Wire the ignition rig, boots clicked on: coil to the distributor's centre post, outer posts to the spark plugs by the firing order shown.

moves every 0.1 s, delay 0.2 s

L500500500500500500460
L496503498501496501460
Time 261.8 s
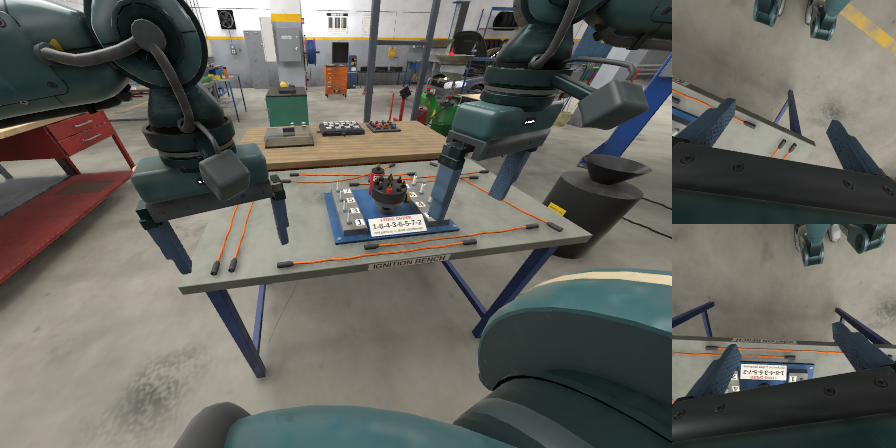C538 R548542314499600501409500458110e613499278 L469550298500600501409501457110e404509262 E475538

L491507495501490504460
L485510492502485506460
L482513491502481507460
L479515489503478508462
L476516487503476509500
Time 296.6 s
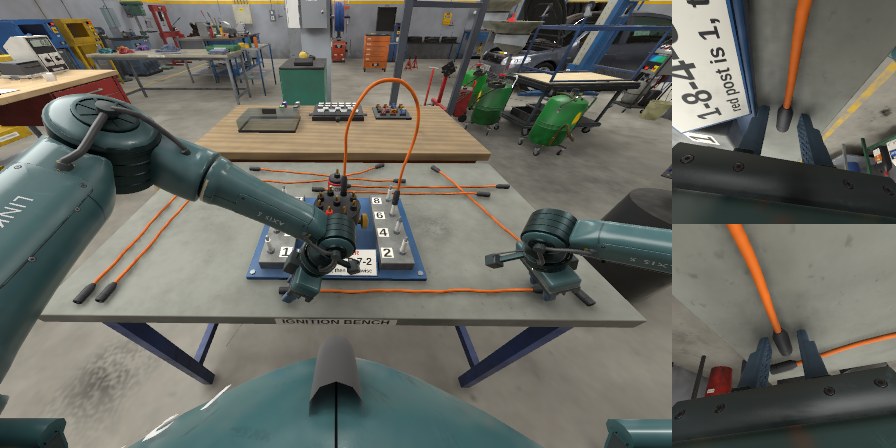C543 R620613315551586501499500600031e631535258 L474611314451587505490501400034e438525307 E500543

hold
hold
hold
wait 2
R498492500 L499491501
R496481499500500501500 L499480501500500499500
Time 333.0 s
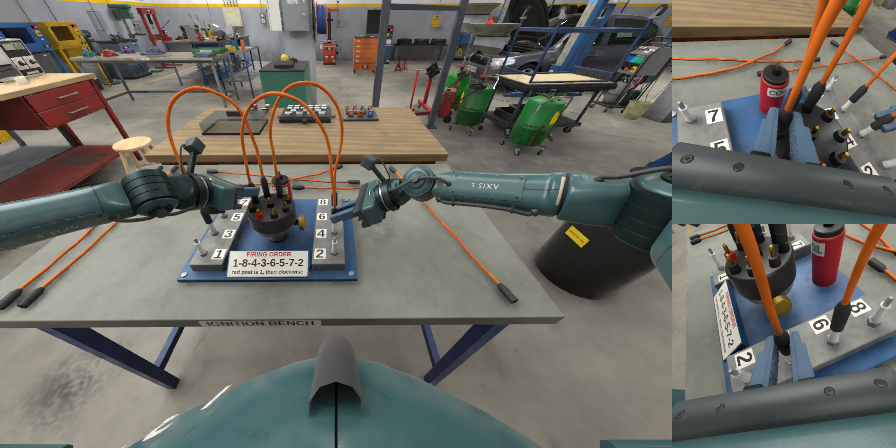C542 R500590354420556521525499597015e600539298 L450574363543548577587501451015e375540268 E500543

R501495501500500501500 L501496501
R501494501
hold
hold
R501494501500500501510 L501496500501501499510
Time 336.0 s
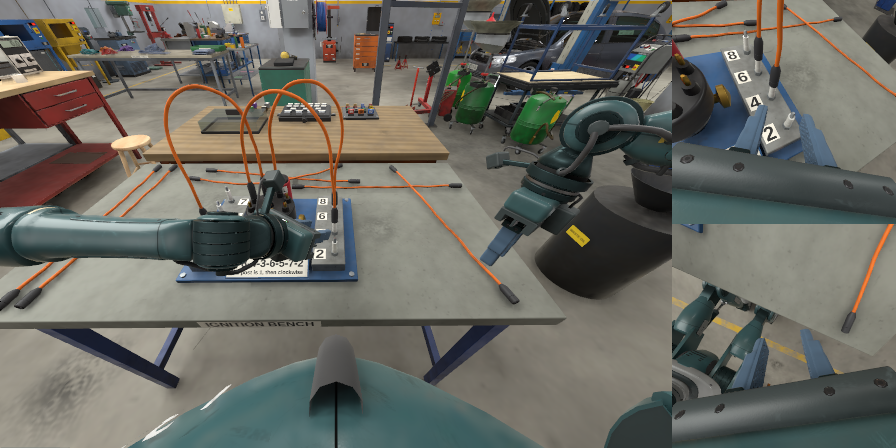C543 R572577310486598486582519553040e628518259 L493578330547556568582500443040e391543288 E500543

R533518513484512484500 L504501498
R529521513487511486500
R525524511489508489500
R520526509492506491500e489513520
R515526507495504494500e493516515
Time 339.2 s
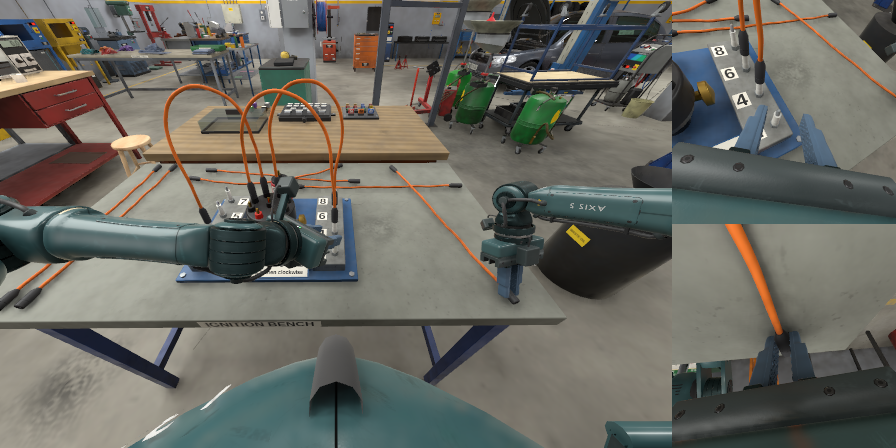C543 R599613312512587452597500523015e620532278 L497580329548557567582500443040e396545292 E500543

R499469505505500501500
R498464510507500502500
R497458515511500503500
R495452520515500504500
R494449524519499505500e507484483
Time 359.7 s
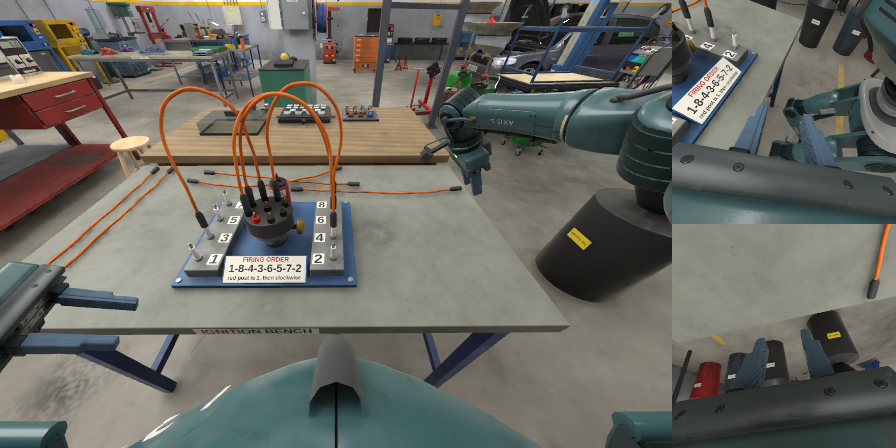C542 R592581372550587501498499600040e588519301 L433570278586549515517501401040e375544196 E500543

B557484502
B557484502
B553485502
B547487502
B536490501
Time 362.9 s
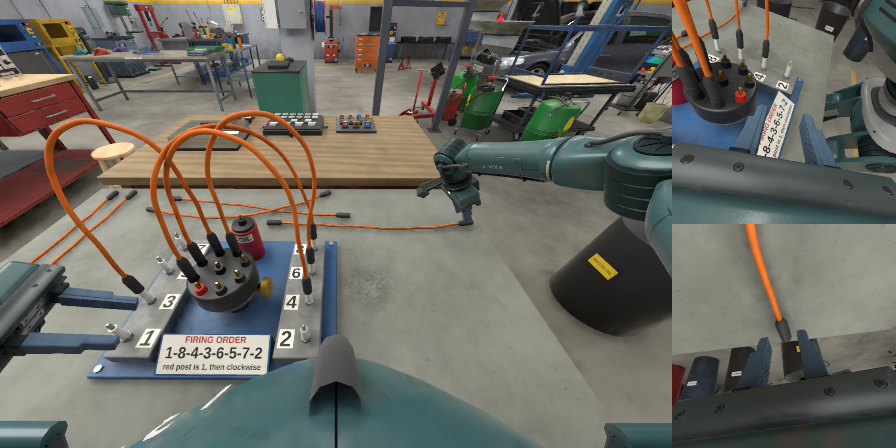C543 R596606371550586508485500599032e592530301 L433570278586549515517500401040e375544196 E500543

R508513501
R506510501
R503506501
hold
hold
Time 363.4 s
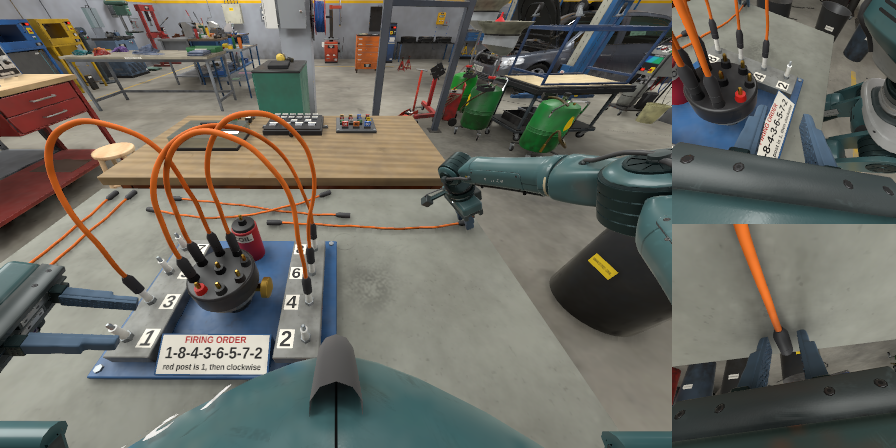C543 R600612371549587509484499599032e593535300 L433570278586549515517500401040e375544196 E500543

R500501500500500500468
hold
hold
hold
hold
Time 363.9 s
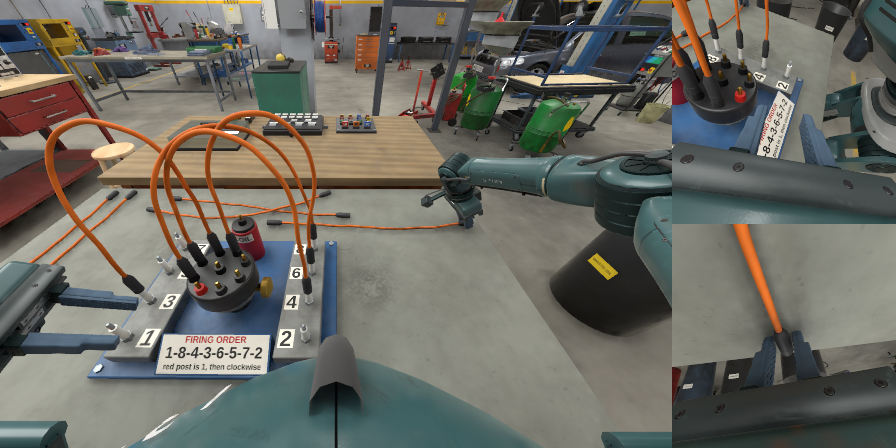C543 R600613371550586508484500599017e593536301 L433570278586549515517500401040e375544196 E500543

hold
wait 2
R500490500500500501500
R500479499500501502500
R501471496501502505500
R502467493501503509500
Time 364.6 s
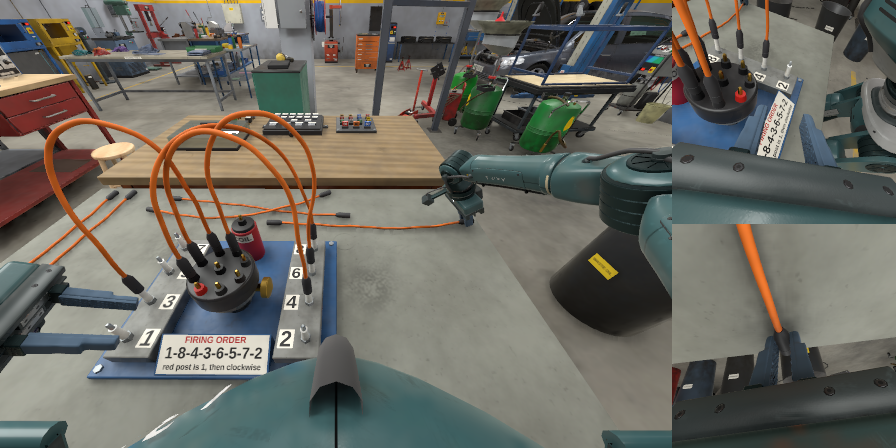C543 R600610371549587508484499599015e594535300 L433570278586549515517500401040e375544195 E500543

R504464489502505514500
R504461487502507518500
R505460484503508522500
R505461482503508525500
R505460479503509526500
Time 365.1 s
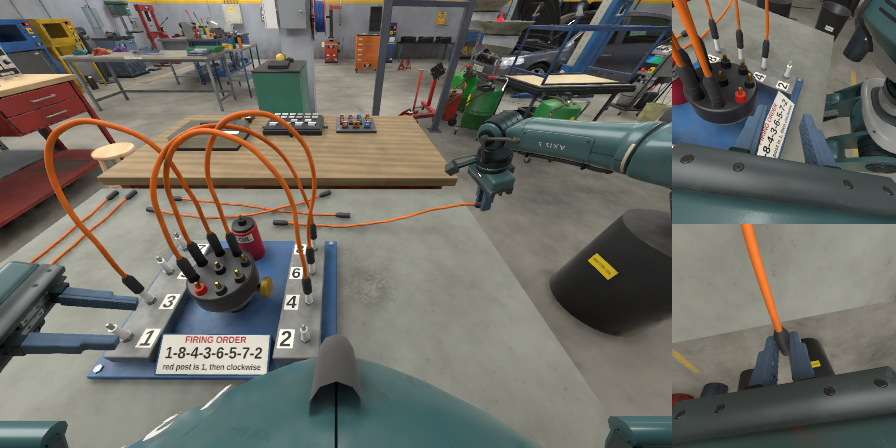C543 R602591366527596508494493600015e606525292 L433570278586549515517500401040e375544196 E500543

R504460478503509525500
R503459474503508523500
R502459469503508522500
R500460463502508521500
R498462459502507520500
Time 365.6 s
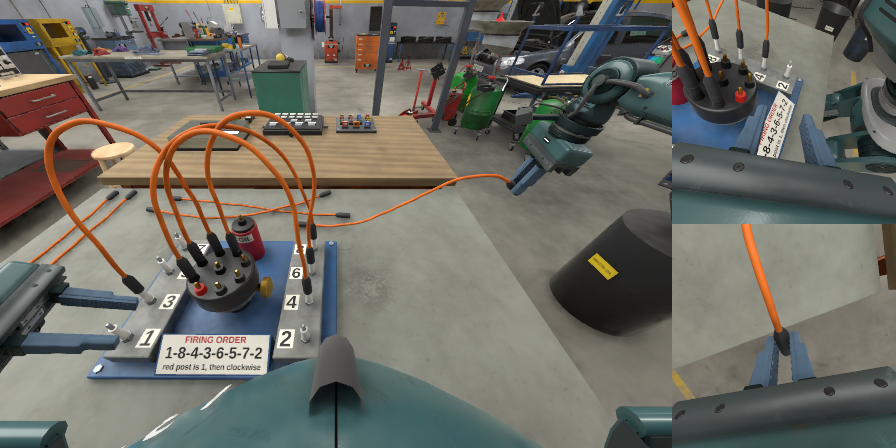C543 R604569353484598514515488598015e622523274 L433570278586549515517500401040e375544196 E500543

R497462456502506519500
R496463453502506518500
R494465451502505516500
R491468451501504514500
R486472450500504513500
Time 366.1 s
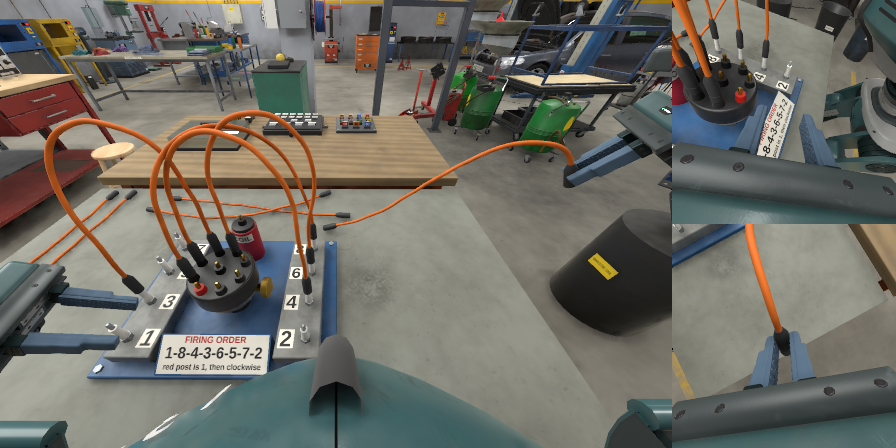C543 R602548330453585523532492594015e633528250 L433570278586549515517500401040e375544196 E500543

R482477449500504511500
R477481448501503508500
R473485448500502505500e498523472
R472488449499501504500e497522479
R471489450500501504500e496521481
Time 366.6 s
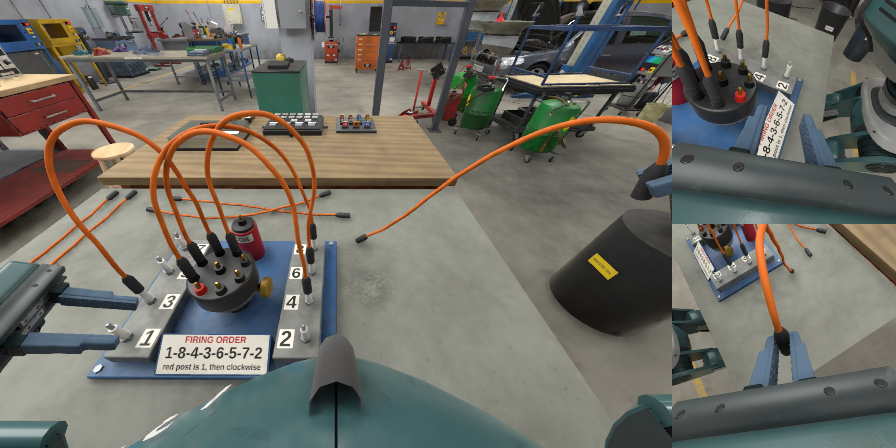C543 R593534302439573530540496592015e636538228 L433570278586549515517500401040e375544196 E500543

R472490451500501504500e496520482
R473491452500501504500e495516486
R477491459499500503500e497513491
R480492465499500503500
R484494473
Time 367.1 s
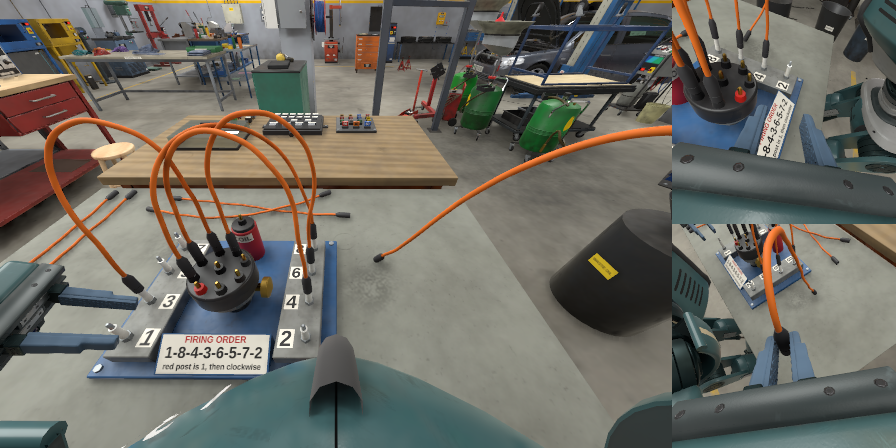C543 R578528275435569532542498591015e634550218 L433570278586549515517500401040e375544196 E500543

R488495479500500501500
R493497489
hold
hold
hold
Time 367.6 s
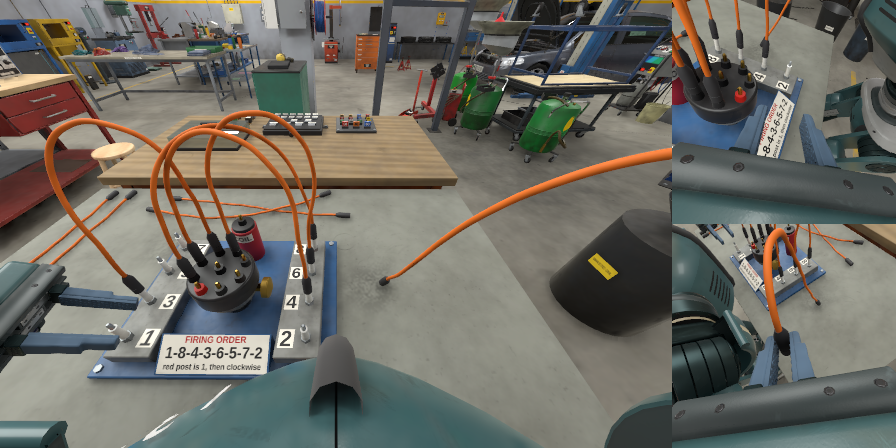C543 R572525264433567532542499591015e633553216 L433570278586549515517500401040e375544196 E500543

hold
B498500500
B491503500
B479506500
B465510499
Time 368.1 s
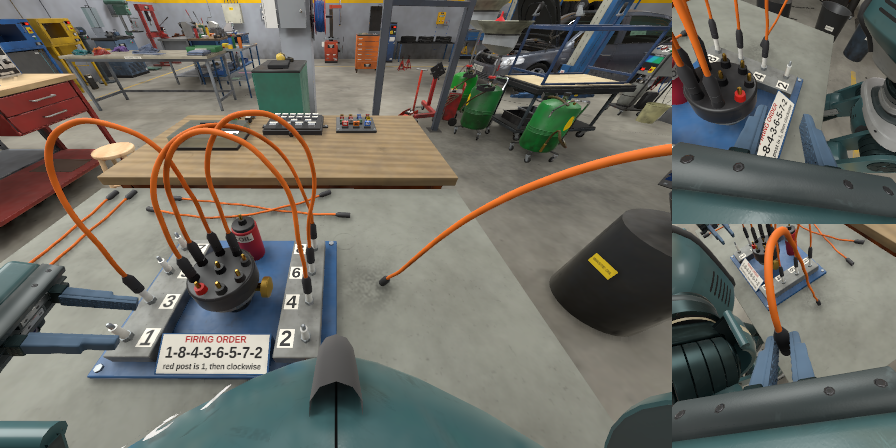C543 R571525264433567531542500591015e633552216 L433570278586549515517500401040e375544196 E500543

B453513499
B446515499
B443516500
B444516500
B450514499
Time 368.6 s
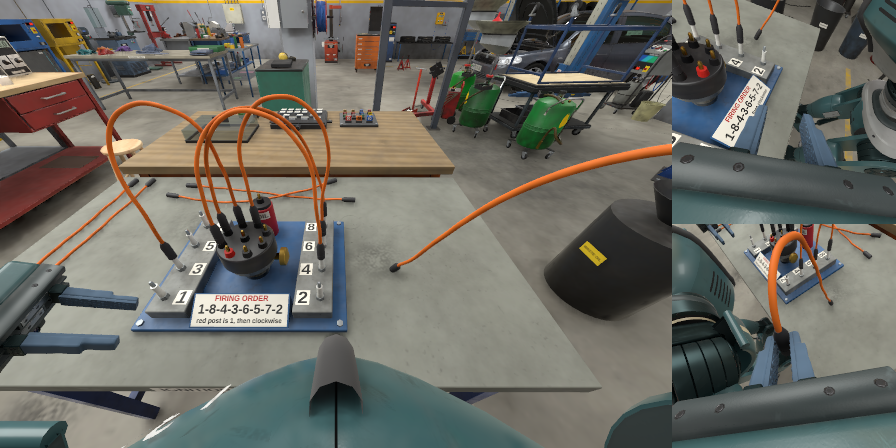C543 R571525264433567531542500591015e633552216 L433570278586549515517500401040e375544196 E500543

B460511499
B471508500
B484504500
hold
hold
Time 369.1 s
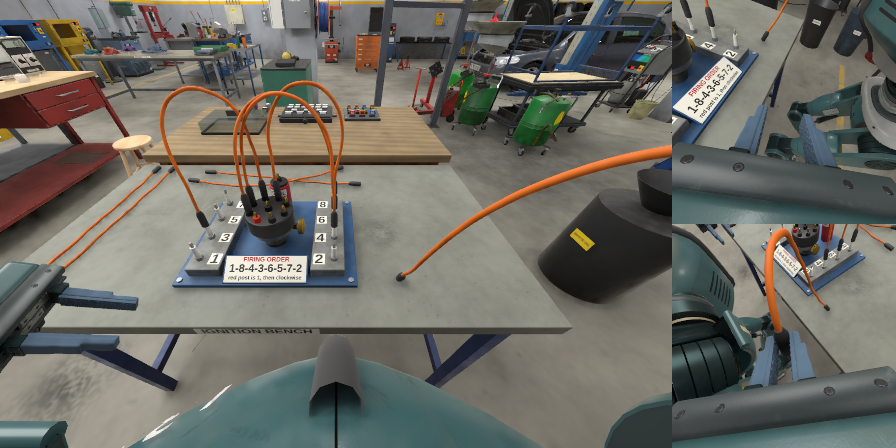C543 R571525264433567532542499591015e633552217 L433570278586549515517500401040e375544197 E500543

hold
hold
hold
R500500500
hold
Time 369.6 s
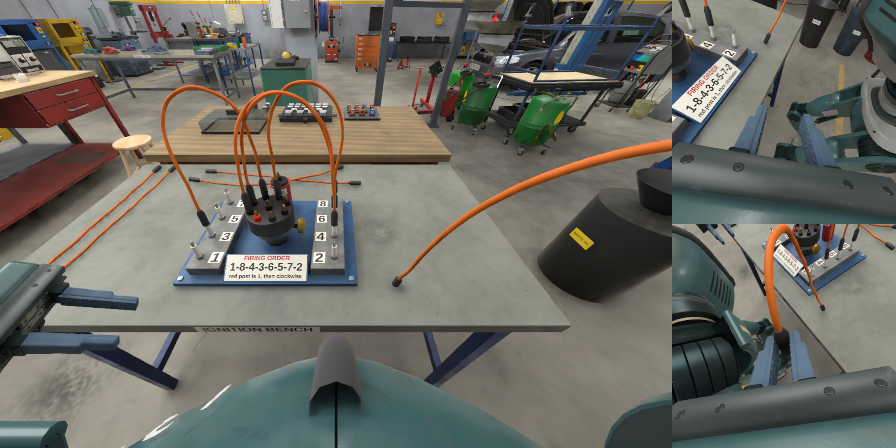C543 R571525264433567531542499591015e633552216 L433570278586549515517500401040e375544196 E500543

hold
hold
hold
hold
hold
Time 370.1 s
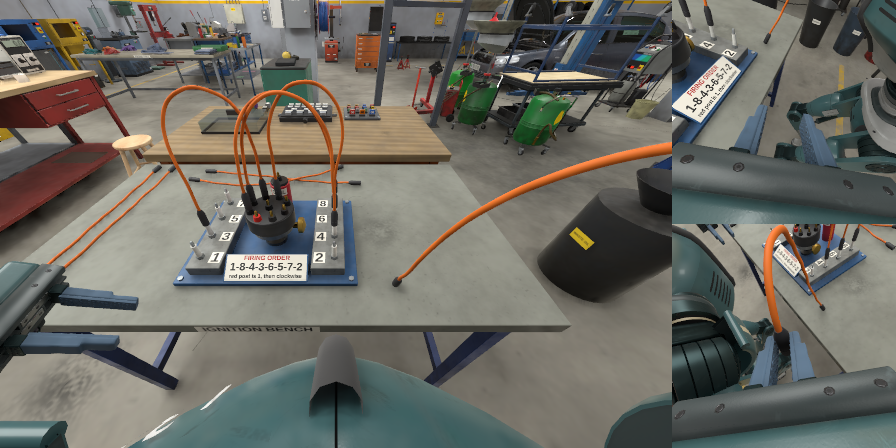C543 R571525264433567531542499591015e633552216 L433570278586549515517500401040e375544196 E500543

R501500502 L501501502
R506500509 L508505512500499501500
R512500518 L516509523499497502500
R517500526 L524513532498496503500
R521500530 L531515537499495504500
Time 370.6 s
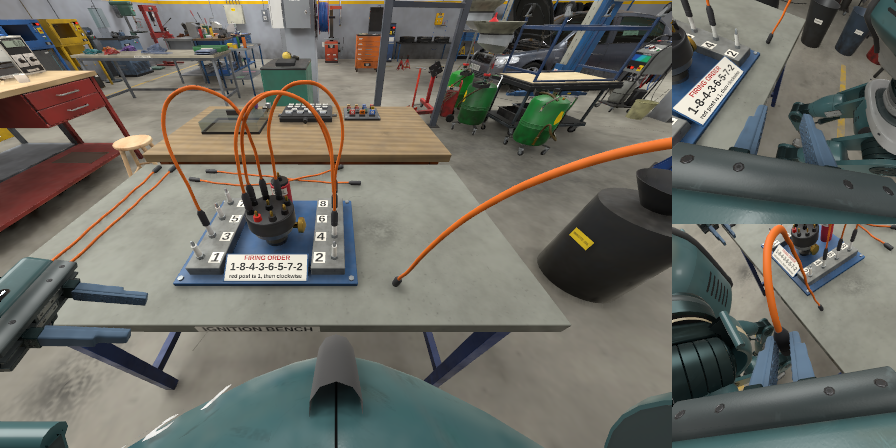C543 R573525267433567531542499591015e633552216 L436571281585550516518500402040e374543198 E500543

R523500534 L540517540499494505500
R525500538 L547518542498493505500
R526500539501500500500 L552516539498493505500
R526500538 L554514533499493505500
R525500536e503492508 L555509524499494505500e516492575
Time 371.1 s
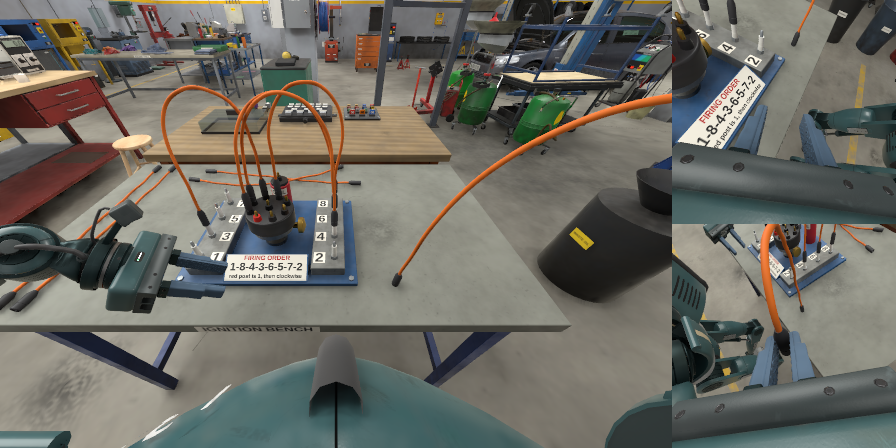C543 R586526285433567531542500591015e635546220 L456580302579557522528498404040e366538228 E500543

R523499535500500501500e502487519 L555506518499494505500
R521499532 L554503511499494505500
R519500529 L554501505499494504500e535504561
R518499527 L557498500499494504500e542508560
R516500524e500494508 L558499494499493504500e552510557
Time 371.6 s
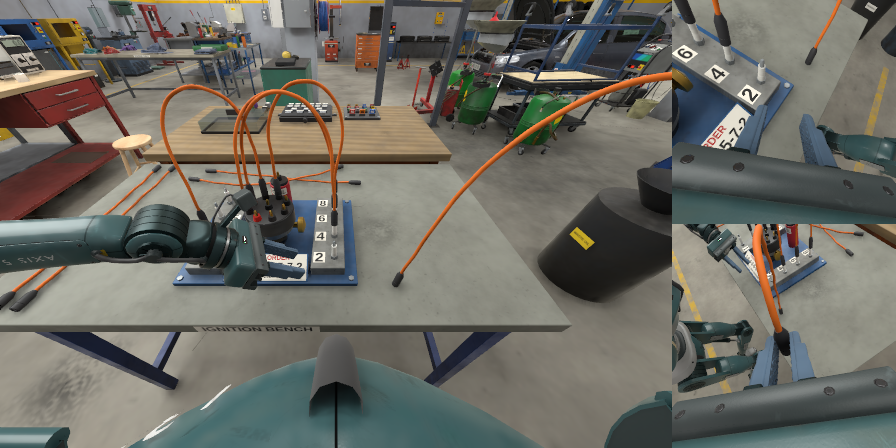C543 R598526304432567531541500591015e636539229 L486584313571565528538498408040e376535268 E500543

R512500519 L556500491499493504504e556510551
R508500511 L548504492499495504500e556509540
R504500506 L541510496500496503500e549510530
L535515502e541513520
L528517507500499501500e531512513
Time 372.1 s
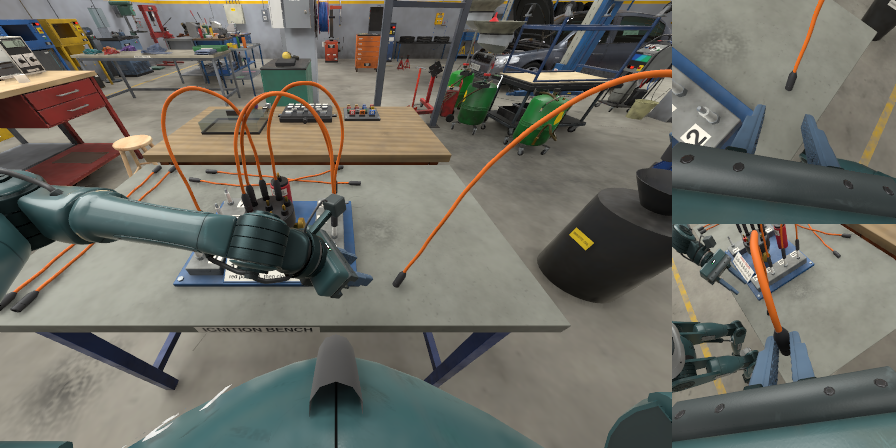C543 R605527314433567531542500591015e636533236 L515585310563570534548500412044e404540297 E500543

L521518509
L515514508
L507507504
hold
hold
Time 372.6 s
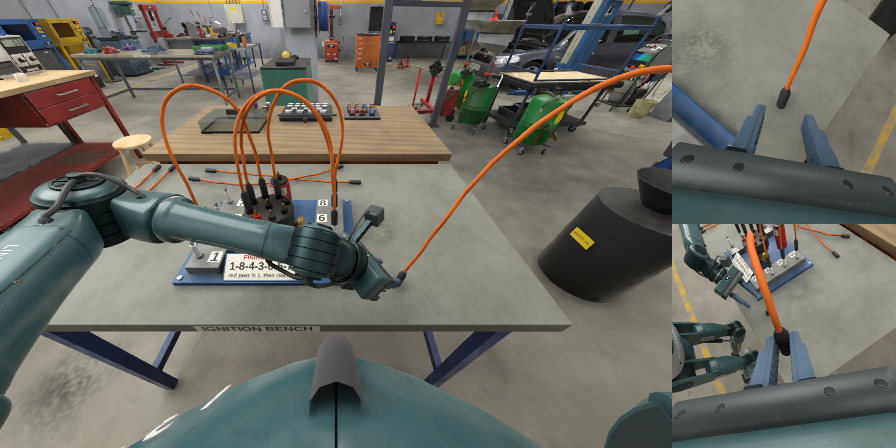C543 R605526314433567531542500591015e636533236 L527593314561571535549500413044e420545304 E500543

hold
L505506503501500501494
L510512505
L514516507501500502500
L515519508502500502500
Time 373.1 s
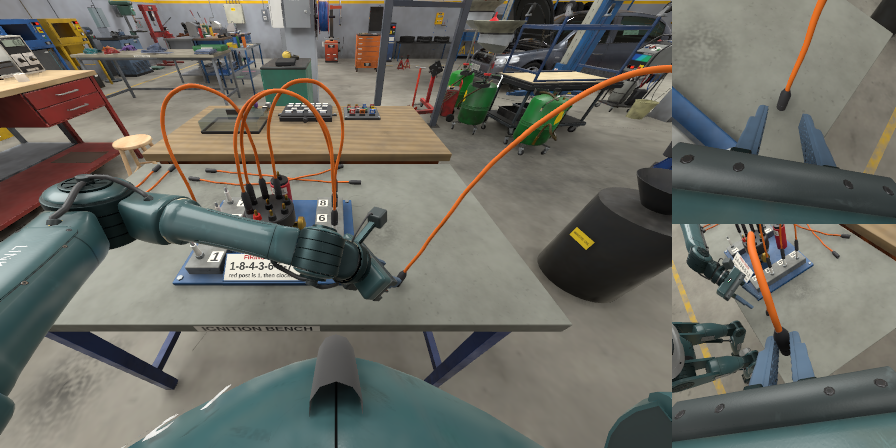C543 R605526314433567531542500591015e636533236 L529594315561571535549501413038e421546305 E500543

L515519508e518508502
L514517508501500501500e516508501
L512514507e514507501
L509511505
L505506504
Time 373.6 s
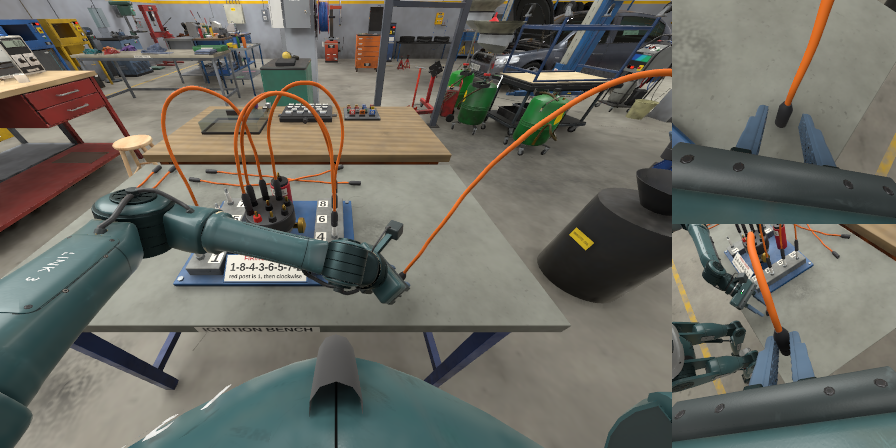C543 R605527314433567531542500591015e636533236 L537605319558572537549504413038e431552306 E500543

hold
hold
L500500499500500500462
hold
hold
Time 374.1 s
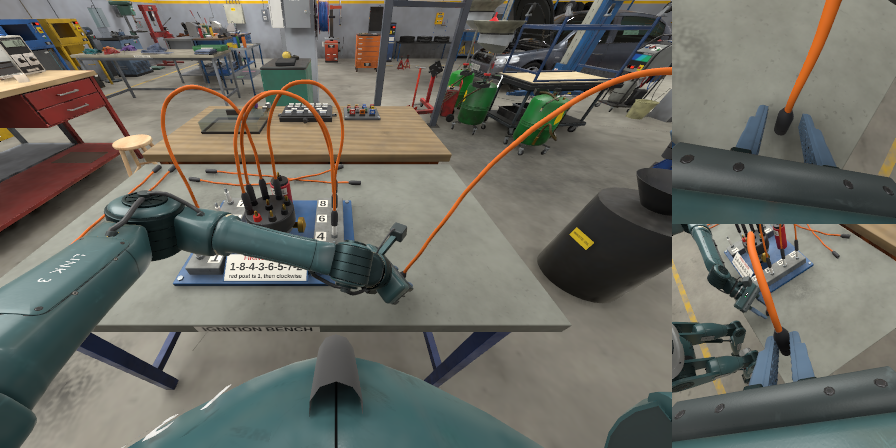C543 R605526314433567531542500591015e636533236 L539607320559572537549504413037e433554306 E500543

hold
hold
hold
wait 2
R486503500501501501500 L492489497500500499500
R471507501501503501500 L485478493500501498500
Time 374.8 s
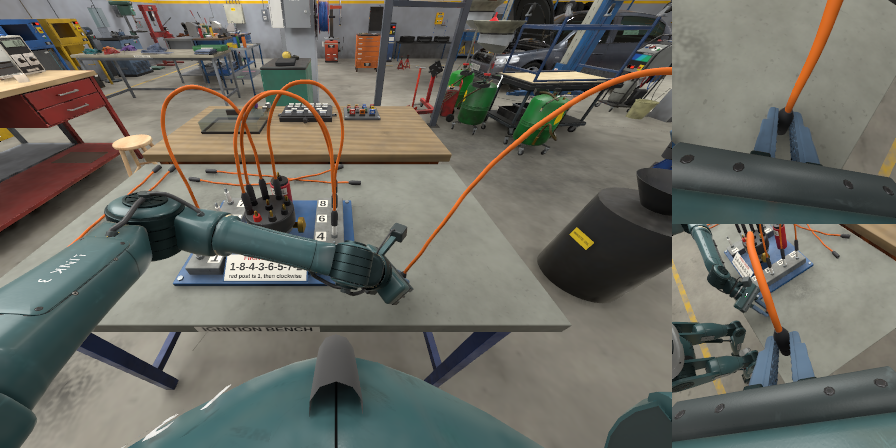C543 R605526314433567531542500591015e636533236 L539607320559572537549504413015e433554306 E500543

R460509501501504501500 L479469490500502498500
R454511501501505502500 L476465489500502498500e471476497
R449513501501505502500 L473461487501503497500e467474493
R444513501501506502500 L471457486501503497500e463472490
R442514501502506502500e500499504 L470457488500503497500e462473486
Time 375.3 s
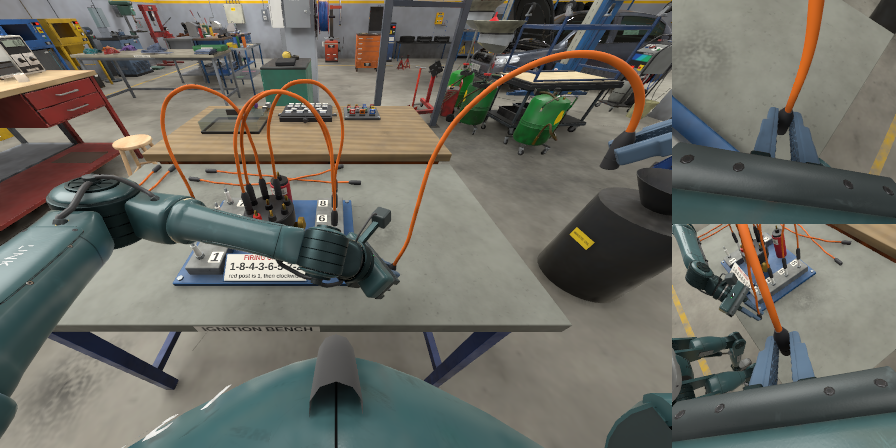C543 R586531315434565537548499588015e636536233 L529592315562570536547503412015e423547305 E500543

R445514502502506502500 L469460491500503497500e462474481
R447512501501505502500 L466463498500503497500
R450512501501505502500 L462471505500502497500
R456510505501505502500 L455478511500502497500
R461507508501505502500 L448484512501502497500
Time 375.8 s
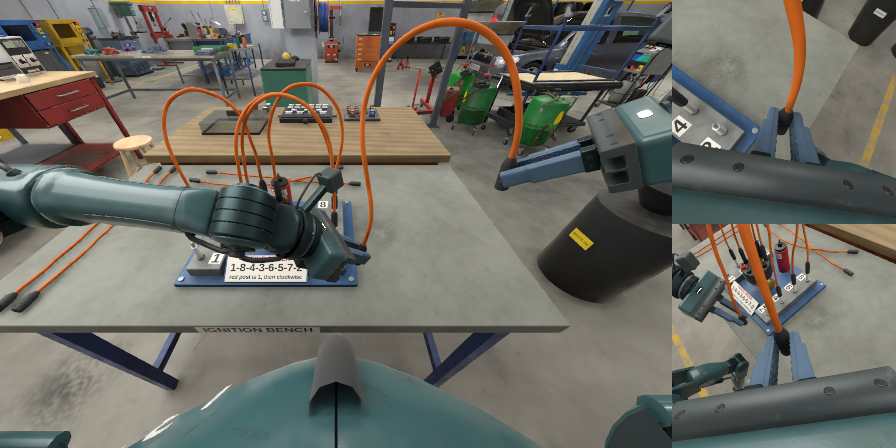C543 R556539315436562545556498583015e636534236 L511572311568566533542502409015e401533296 E500543

R464504510501504501500 L441490509501502497500
R466503511502504501500e490480530 L437496506501502498500
R465504511502504501500 L435498501500502498500
R464503510501504501500 L438498496500502498500
R463505509501504502500 L441498494501503498500
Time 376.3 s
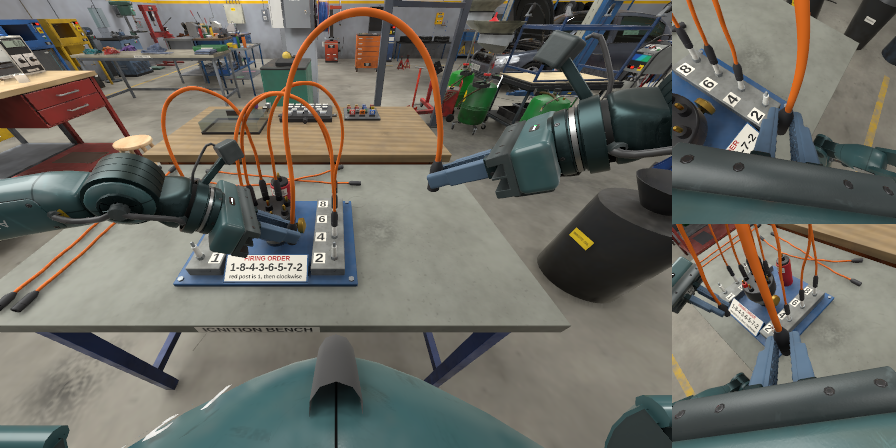C543 R535541320438559552563498578015e633525251 L480565315572562532539501408015e375533267 E500543

R462506508501504502500 L442499496501503498500
R460507505501504501500 L442499500500502498500
R459508503501505501500e468481538 L440498504500502499500
R459510500501505502500e465485537 L439498506500502499500
R462510497501504502500e465491534 L441498507500502498500
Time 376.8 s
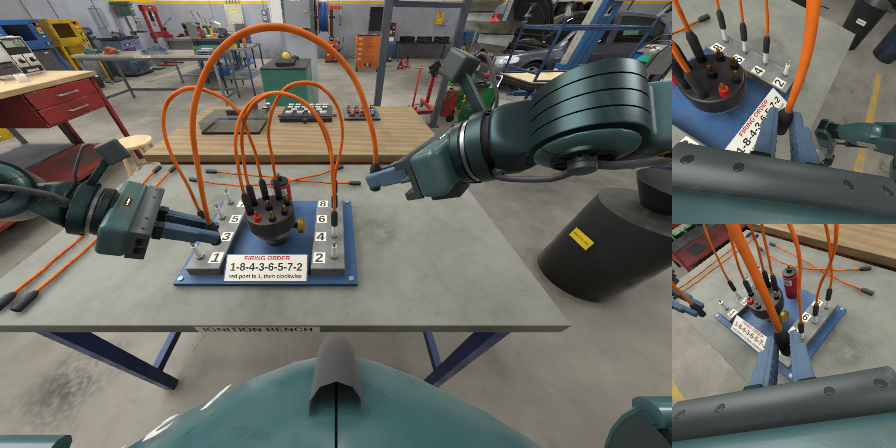C543 R513545324441557557568498573015e621514272 L447564313576558530536501407015e366537236 E500543

R463511494501504502500e462494533 L442498508500503498500
R464512493501505502500 L443498509501503498500
R464514493502505502500 L448499512501503498500
R465515494502505502500 L457500516500503498500
R465516501501506502500e451505525 L468503520500503498500
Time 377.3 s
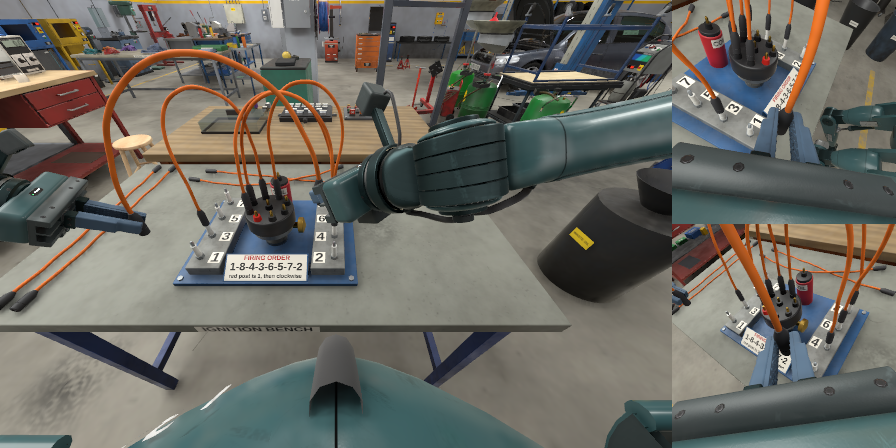C543 R492551321444554563574499567015e600509291 L415562317579554527532501405015e366537228 E500543

R464515511501506502500e452507520 L481506521501503498500
R462515521501505502500e454511516 L496510519501502498500
R461514529501504501500 L509514518500502498500
R467513533501502501500 L520518514
R473512534501501501500 L527520510
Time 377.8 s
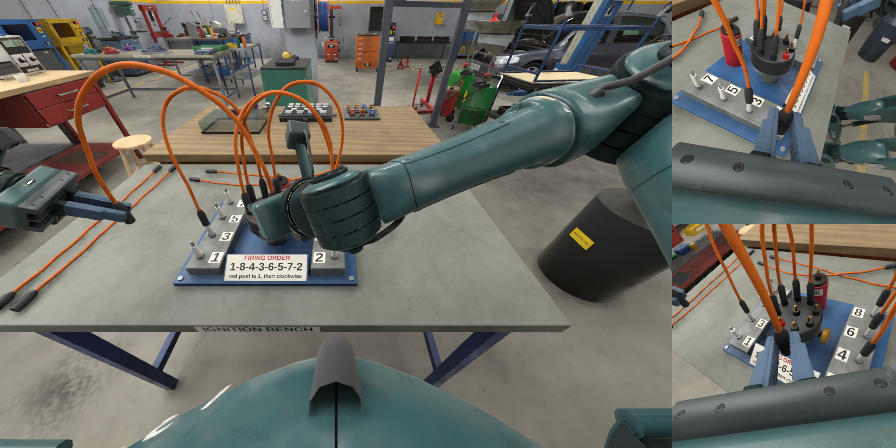C543 R472559326449551569580500559015e574513303 L404565327583550523527500404015e367537239 E500543

R479511531e481510504 L528518507e501499508
R483510527500500500500 L526516506
R489509521 L520512505
R492507516 L516510504
R496503509 L509504503
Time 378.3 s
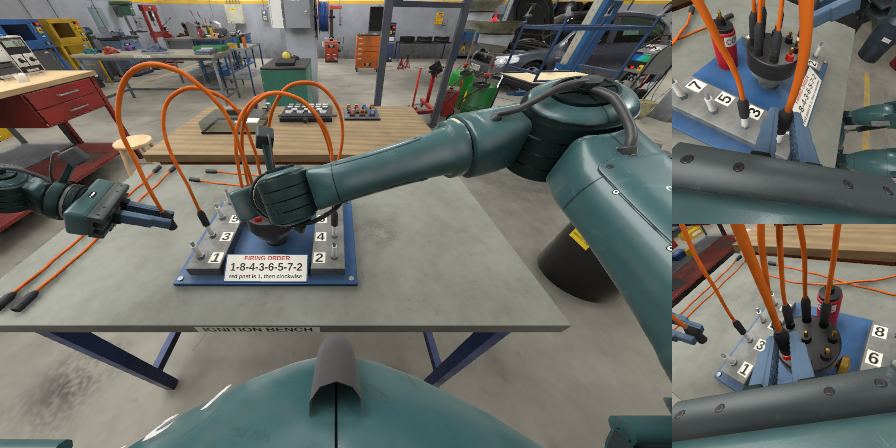C543 R460566341450550571582499558015e560520307 L416573332584550523526500403015e368538246 E500543

hold
R500500500 L500500500
hold
hold
hold
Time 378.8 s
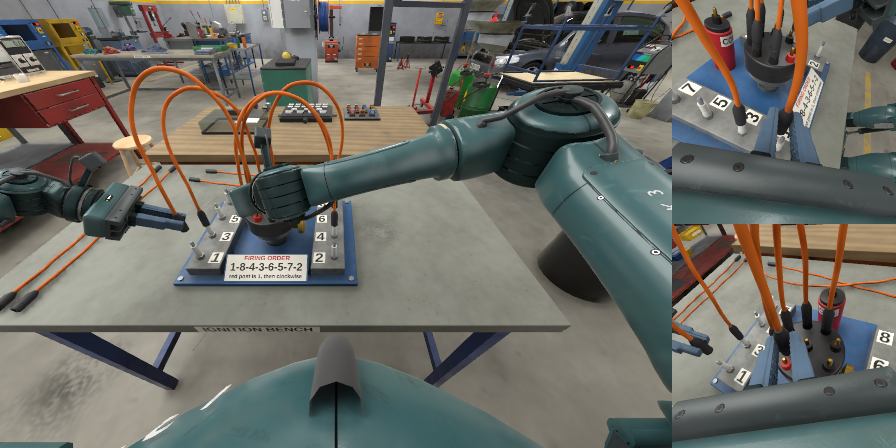C543 R457567346450550571581499558015e558522307 L420576334584550523526500403015e368538248 E500543

hold
hold
R498502499 L501502497
R496504497501500501500 L503505495
R495507497 L503508495
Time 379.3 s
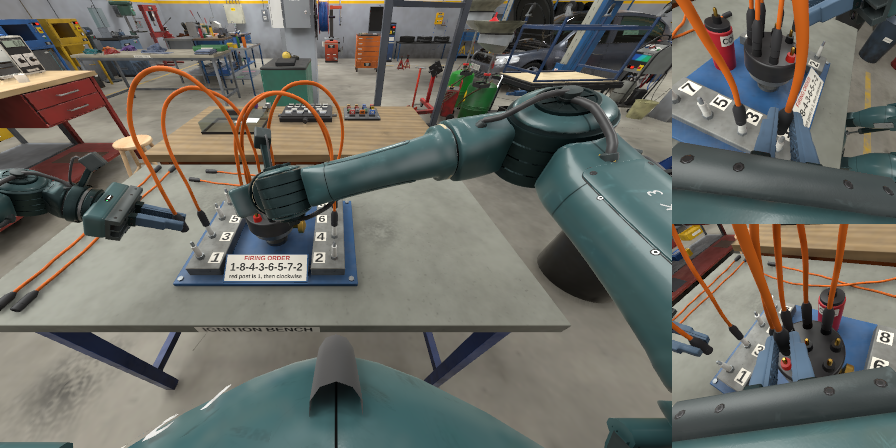C543 R457568346450550571581499558015e558522307 L421576333584550523526500403015e368538248 E500543

R497509498500500501500 L502509496500500501500
R499510499 L500510498
R499509499 L500510499
R499506500
R500502500 L500502500
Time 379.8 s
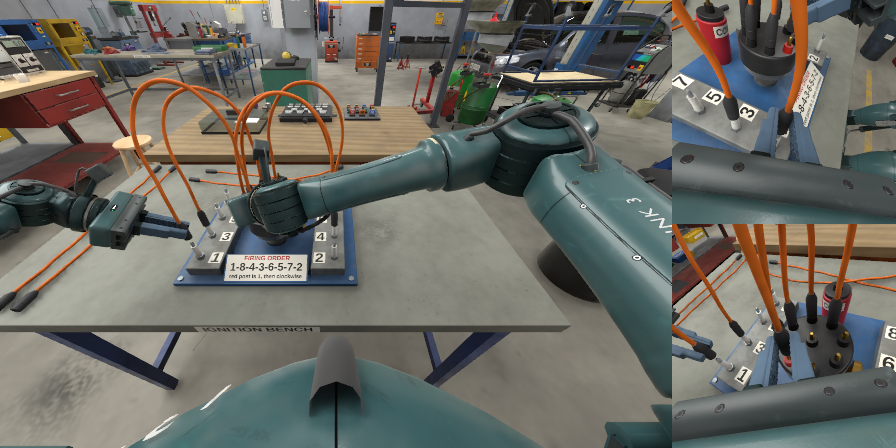C543 R455572345449549571581500558015e556526308 L421581332583550523526500403015e368539246 E500543

hold
hold
R500501501 L500502500
R500503501 L500504500
R500505500 L500506500
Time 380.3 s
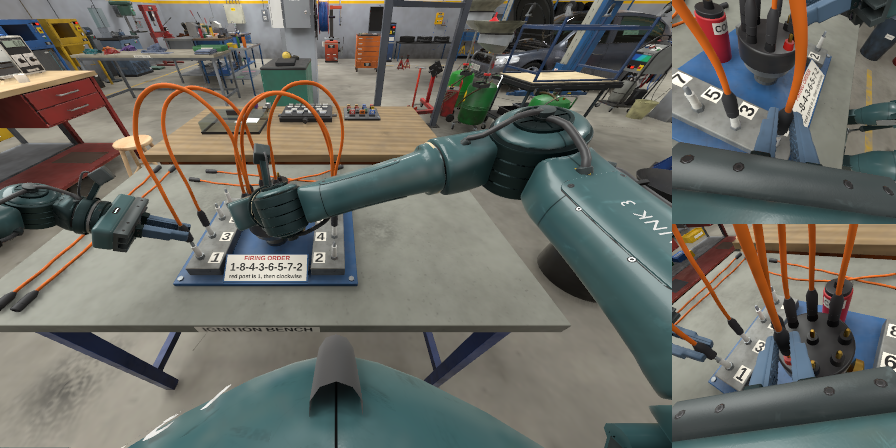C543 R455573345449549571581500558015e556527308 L422582332583550523526500403015e368539246 E500543

R499507500e497502500 L500507500
R499512500e496503500 L500511500500500501500
R500518501498500499500e498508501 L500516500500500502500
R500521502497500498500e498510501 L500519500499501503500
R500523502496500497500e495507500 L501521500498501503500
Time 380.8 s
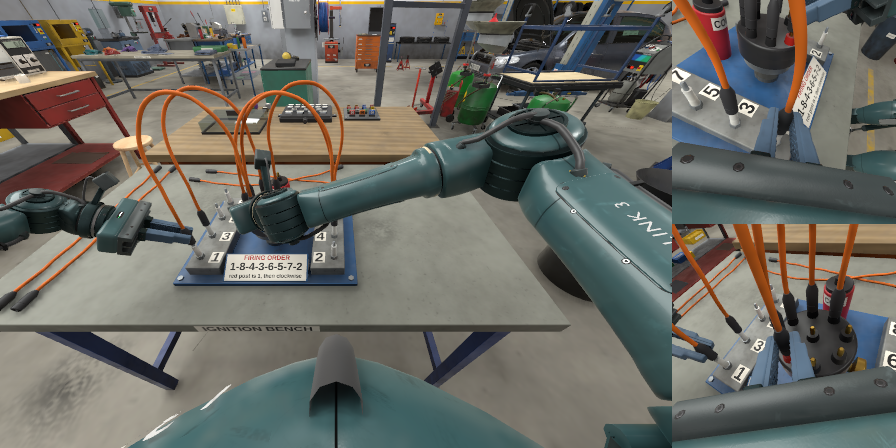C543 R455575345449548571581500558015e555528308 L421584332583550523526501404015e368540247 E500543

R499524502e496507500 L500523500497500503500e501502504
R499525502 L500523500
L501523500
L501523500497501504500
R500521502495500497500
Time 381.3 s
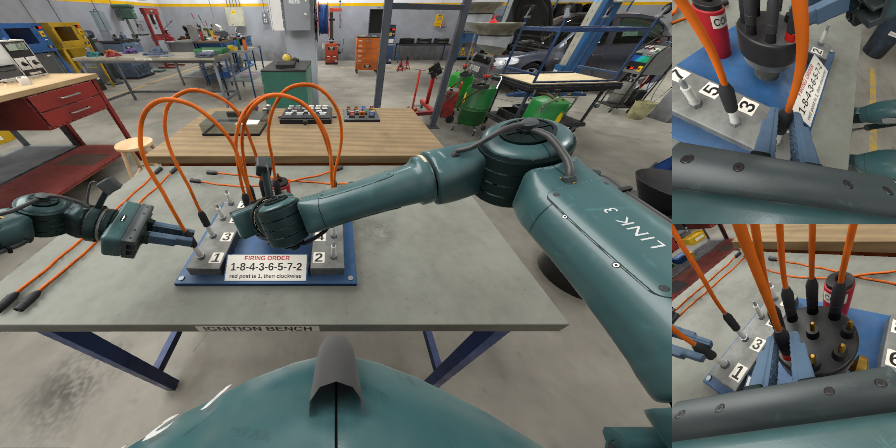C542 R455578346449547572581500558015e554530310 L421586333583550524526502404015e367540249 E500543

hold
hold
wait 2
R499524502494500497500 L501522500
hold
R500518502495500497500 L501516500497500503500
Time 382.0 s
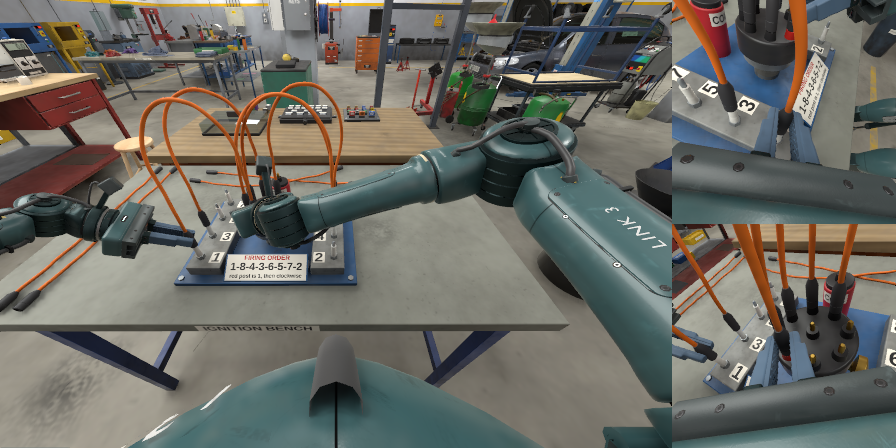C542 R455577346449547572581500558015e554530310 L421587333583551524526503403015e368540249 E500543

R500510502497500498500 L500509500497500501500
R500503502498500499500 L500502500498500500500
R500497502499500500500 L500497500499500500500
R500495501 L500495500
R500495501500501500500
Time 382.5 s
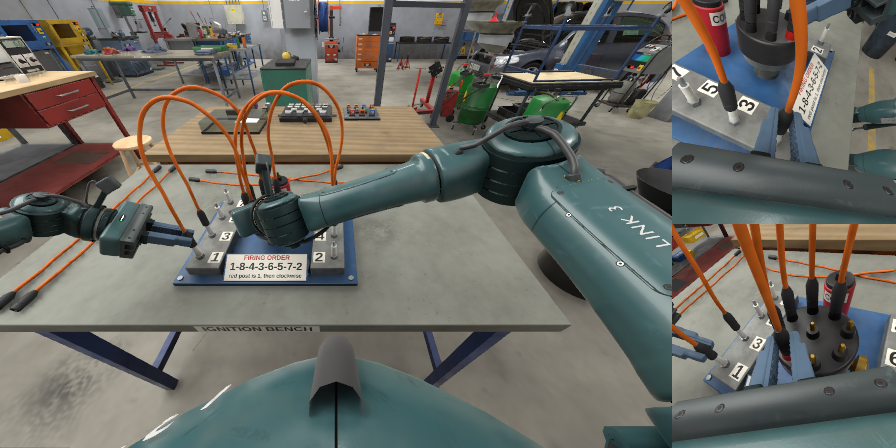C543 R455577344449548571581500559015e555529308 L422586332583550523526501403015e368539247 E500543

hold
L500495500500500499500
hold
hold
R500495501501500501510 L500495500501500499510
R500495501501500501509 L500495500501500499509
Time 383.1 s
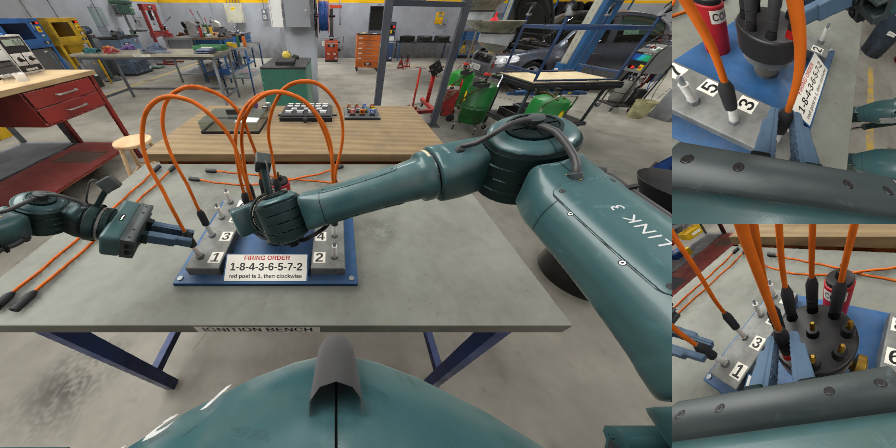C543 R455577344450550571581500558015e556529308 L422586331583551522526500403015e368539247 E500543

hold
hold
hold
R501501499
hold
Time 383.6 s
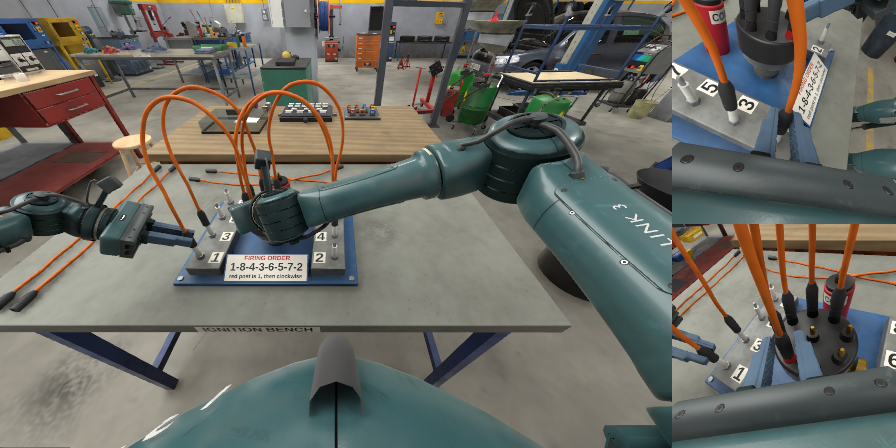C543 R455576345449549571581500558025e556529308 L422586331583551522526500403015e368539247 E500543

hold
R501500499 L498503498
R505496493e503493499 L492498497
R509491487501500500516 L484492496500500500516
R515487479 L476486495
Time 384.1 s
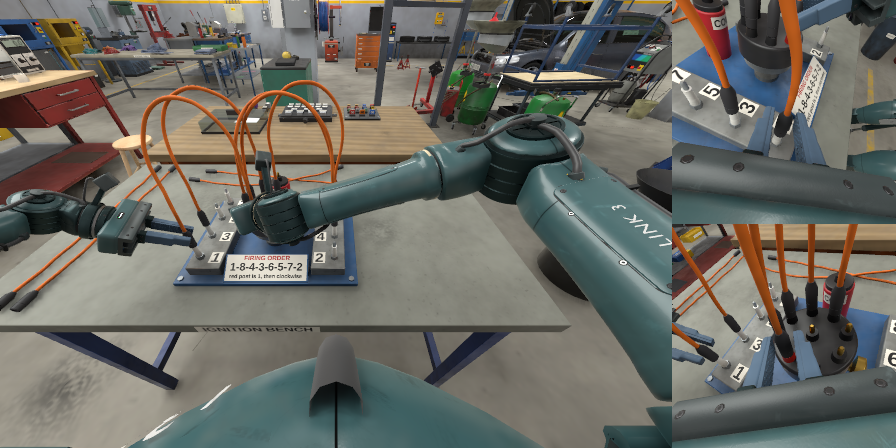C543 R455576345449549571581500558024e556529308 L421585332583550523526501403024e368539247 E500543

R520484474 L470483495499500501500
R526484471 L466482498499501504500
R533485470500499500500e529483494 L465484501499501507500
R541488471500497500500 L466488505498501511500
R546491477500496499500 L470493509497502516500
